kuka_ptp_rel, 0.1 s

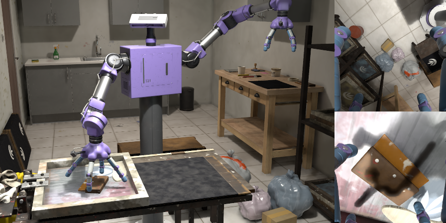R joints 32 31 71 75 -136 -107, 611 -545 47, -3 -4 -100, -84 54 0, 172, tips 0 -96 179, 134 0 167, 0 96 180, -135 0 167. L joints 1 131 71 -98 130 -151, 432 662 578, 0 0 -100, 0 -100 0, 195, tips 0 110 179, 110 0 179, 0 -110 179, -110 0 179. Camera 2273 -980 795, -87 42 -25, 44 90 -1

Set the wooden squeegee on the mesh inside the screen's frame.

R: PTP_REL {A1 0.55, A2 1.24, A3 1.60, A4 3.85, A5 -2.68, A6 2.60}
R: GRIP(174.8)
R: SET_index({index_x 0.9, index_y 0.0, index_z -1.4})
R: SET_ring({ring_x -1.3, ring_y 0.0, ring_z -0.9})
